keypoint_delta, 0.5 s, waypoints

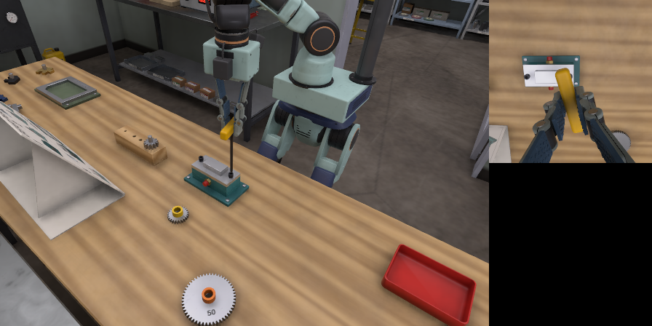R -18 383 606, 0 100 0, 92 0 -39, 17. Base. Camera 596, 2 63 78, 100 -3 0

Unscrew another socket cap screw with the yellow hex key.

R500493500533500506467500494 B500500500
